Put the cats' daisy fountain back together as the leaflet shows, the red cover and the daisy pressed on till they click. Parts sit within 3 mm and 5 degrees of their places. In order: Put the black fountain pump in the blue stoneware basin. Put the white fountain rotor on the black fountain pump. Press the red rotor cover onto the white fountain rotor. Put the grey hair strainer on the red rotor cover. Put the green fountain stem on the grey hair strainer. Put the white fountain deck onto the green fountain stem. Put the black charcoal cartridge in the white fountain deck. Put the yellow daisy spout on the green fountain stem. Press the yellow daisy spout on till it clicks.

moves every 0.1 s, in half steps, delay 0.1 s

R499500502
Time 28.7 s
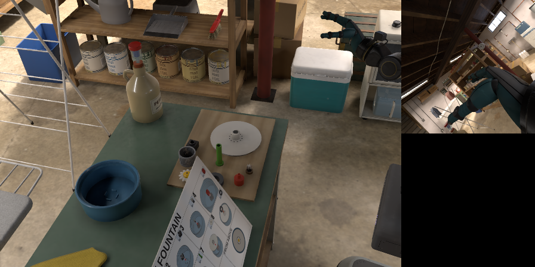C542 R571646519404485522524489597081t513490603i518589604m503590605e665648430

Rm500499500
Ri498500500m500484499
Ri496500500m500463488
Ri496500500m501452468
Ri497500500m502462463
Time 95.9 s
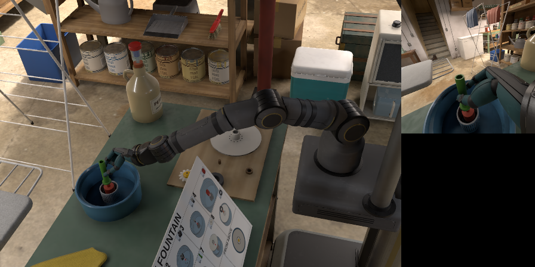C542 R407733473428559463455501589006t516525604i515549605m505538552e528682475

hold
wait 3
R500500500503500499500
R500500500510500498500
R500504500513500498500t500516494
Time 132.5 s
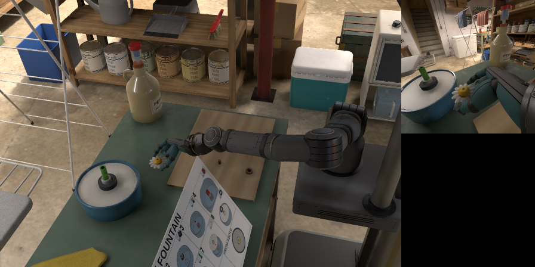C542 R444733481431564466456500590034t513509605i513573606m506537558e554681436

R383446477499472502500
R380448475499472502500e421518571
R382452476499472502500e419538575
R388466477500470500500
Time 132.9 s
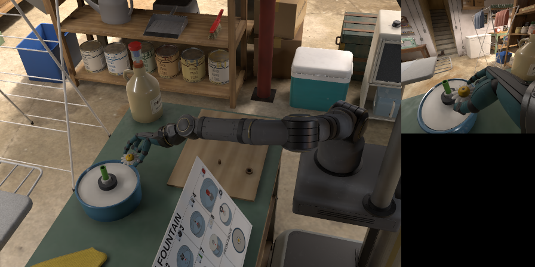C542 R422722476438563454440500580034t513509605i513573606m506537558e538682451

R404480481500472500500
R434506488499478502500
R467526494497484501500
R490528497
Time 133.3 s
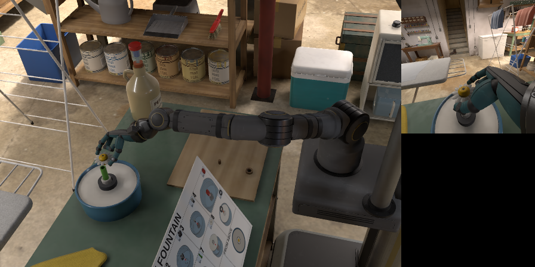C542 R408719473445564446429499571034t513509605i513573606m506537558e530688462

R498516499
hold
hold
hold
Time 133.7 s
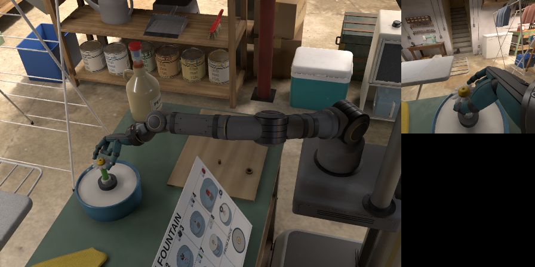C542 R407722472447563443427500568034t513509605i513573606m506537558e528690464

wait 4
R502502501
R502504501499500502500
R502508501
R499510502
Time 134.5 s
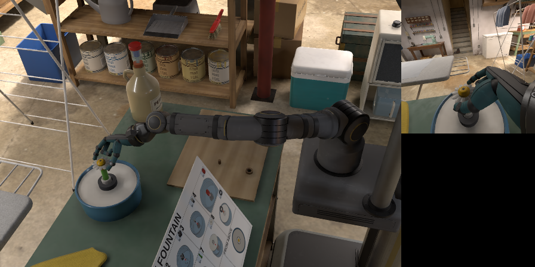C542 R407723472447563443427500568034t513509605i513573606m506537558e528690464

R499512502
R501512503
R502510501
R502508501
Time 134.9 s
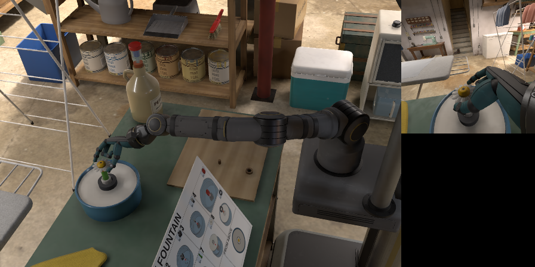C542 R406725472447563443427500568034t513509605i513573606m506537558e528691464

hold
hold
hold
hold
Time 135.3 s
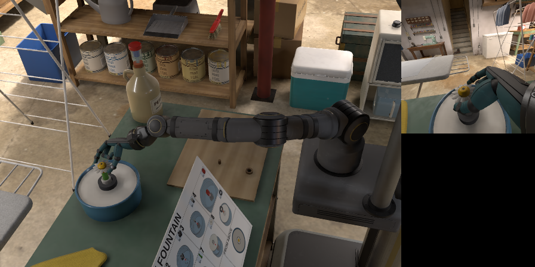C542 R407726472447563443427500568034t513509605i513573606m506537558e528691464

hold
R501498503t500502500i500498500
R501496503t500499500i500499500
Ri500501500
R499494502t500498500i500502500
R499486502t500498500i500503500
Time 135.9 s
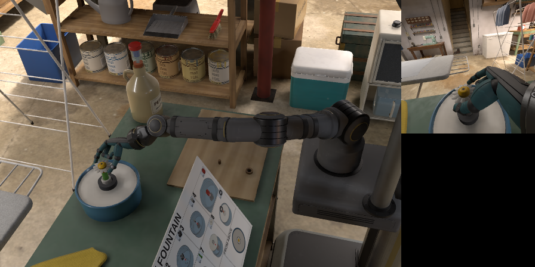C542 R406726472447563443427500568036t512507605i513574606m506537558e528691464

R501478503t500497500i500503500
R503470504t500494500i500504500m500500502
R502470505t500494500i500502500m500500503
Rm500500504
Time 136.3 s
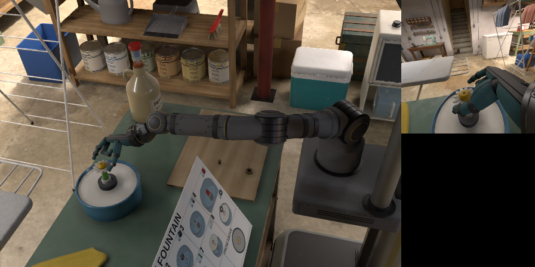C542 R407722472447563443427499568041t512504605i513578606m506537558e528690464

R500488504
R501496503
Ri500501500
hold
Rt501500500
Rt513507501i501506498m499500506
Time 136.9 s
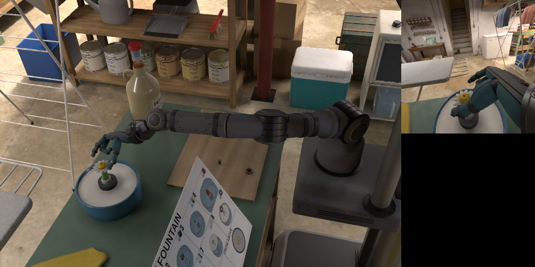C542 R407720473447563443427500568045t512500605i513579606m506537562e528689465

Rt538528496i504522492m498508527
Rt548551482i506532485m497544543
Rt535567466i507531482m498582526
Rt503565461i507520486m500585498
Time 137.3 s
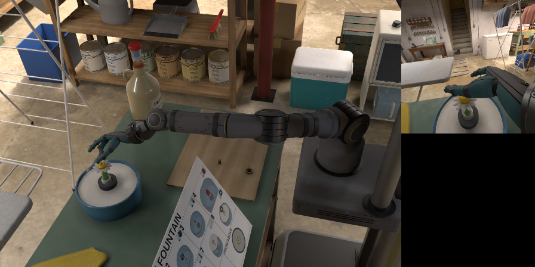C542 R406720473447563443427500568036t556531598i517603596m503555599e528689465

hold
Rt483522486i502505495m501514491
Rt492505498i498493506m500496503
Rt495491506i492469520m499462517
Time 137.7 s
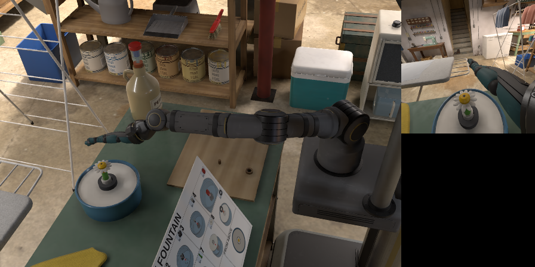C542 R406720473447563443427500568024t551584564i522618585m504624590e528689465

Rt492478511i493442522m500426501
Rt482467508i495436512m502421471
Rt473461497i499450502m502447461
Rt479472494
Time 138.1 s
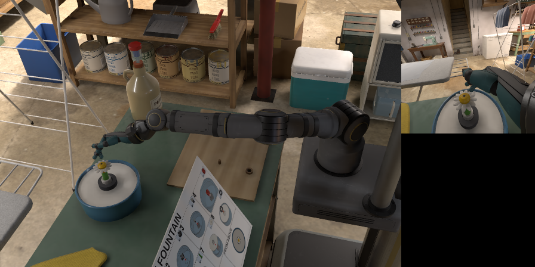C542 R407720473447563443427500568000t537562575i514558608m504544585e528689465

Rt486481495
Rt495494498i500496499m500499495
Rt498498499m500500495
R499508502t498498499
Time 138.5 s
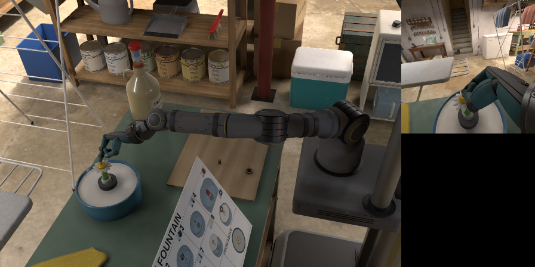C542 R407720473447563443427500568000t520539569i514541605m505536565e528689465

R499516502t499499499
R499520502t499499499
R499516502t499500500
R499516502t499500500
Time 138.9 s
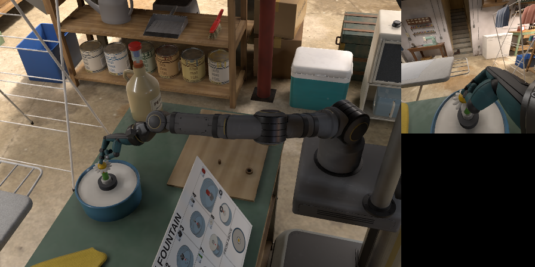C542 R406722473446562443427499568000t518537568i515539604m505537562e528690465

R497518501499500497500
R497520501i500502501
Ri499503501
R498522499i499504501
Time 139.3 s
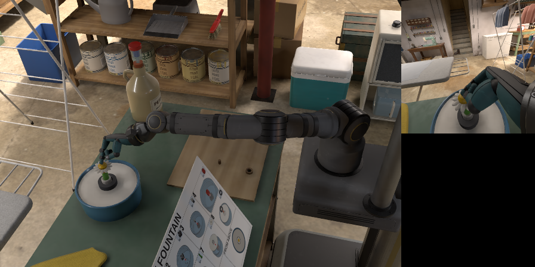C542 R406722473446562443427499568000t518537568i515537604m505537562e528690465

R498522499
hold
Ri498507502
Ri498508503
hold
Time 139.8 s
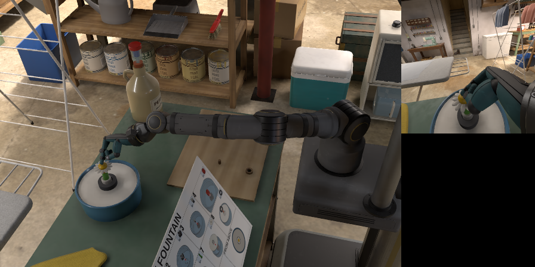C542 R406723473446562443427499568000t518537568i515537603m505537562e527690466

Ri499506502
R498520499i498507502
R498516499i498508503
R501510498
R501506498i498508502
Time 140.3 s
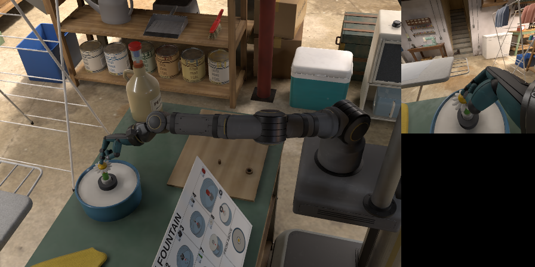C542 R406722473446562443427499568000t518537568i515538604m505537562e527690466

R503500499i498507502
R504484500i498506502
R508464502
R528440503
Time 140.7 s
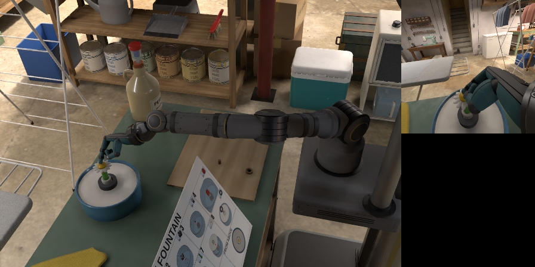C542 R407720473447563443427500568000t518537568i514546606m505537562e528688465

R554426506i500496499
R579424508i501495499e561416453
R593430508i501495499e574414455
R595440509e576420463
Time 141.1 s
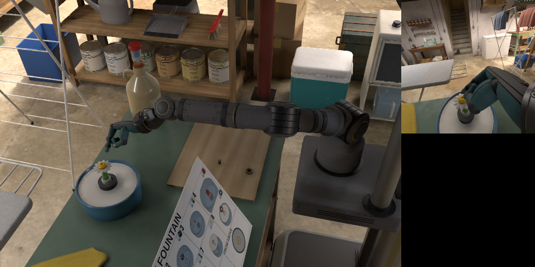C542 R416709473447563443427500568000t518537568i514542605m505537562e534679461

R588450508e572430475
R575464508e561444483
R560474507e550458490
R538484505
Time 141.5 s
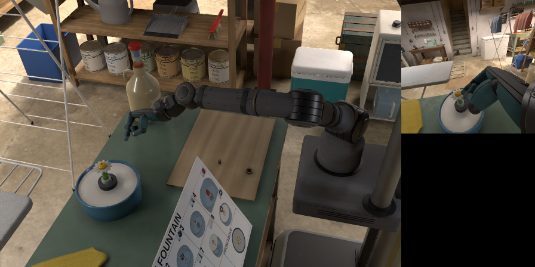C542 R430701474447562443427500568000t518537568i515540604m505537562e546667455

hold
hold
hold
hold
Rt500500504i499506502
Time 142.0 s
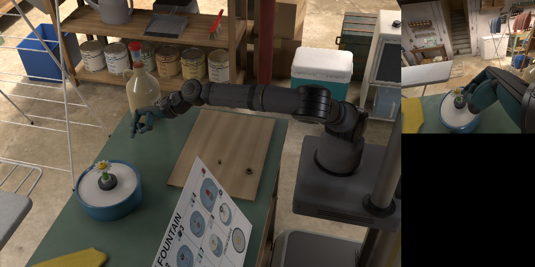C542 R434700475447563443427500568000t518537568i515540604m505537562e551663455

Rt499496520i498520504
Rt497478534i498537502
Rt496459532i499542498
Rt496456518i500533496
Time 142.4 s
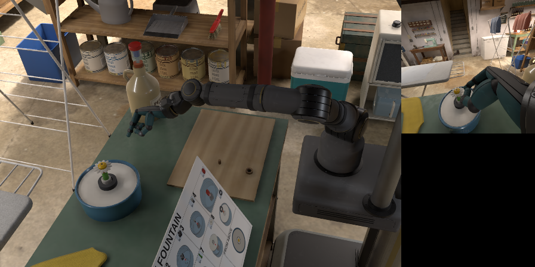C542 R434700475447563443427500568019t515522599i513569608m505537562e551663455

Rt498472505
Rt499486499
Rt500494499
Rt500496499
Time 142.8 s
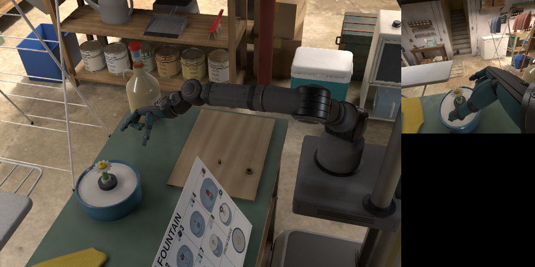C542 R434700475447563443427500568058t513491604i513588604m505537562e551663455

hold
hold
hold
hold
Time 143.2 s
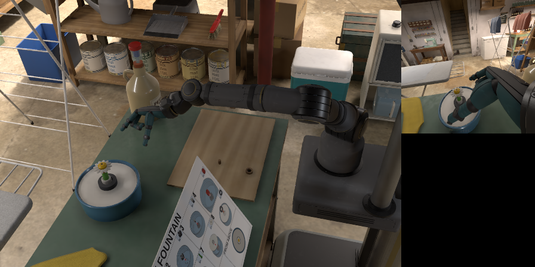C542 R434700475447563443427500568060t513490603i513589604m505537562e551663455

hold
hold
hold
hold
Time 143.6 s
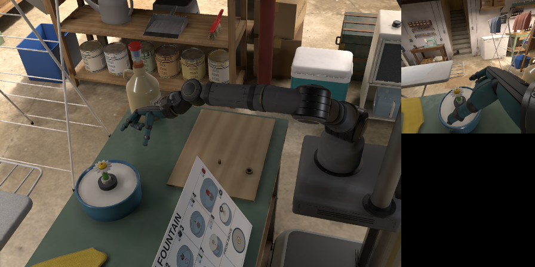C542 R434700475447563443427500568061t513489603i513589604m505537562e551663455

done
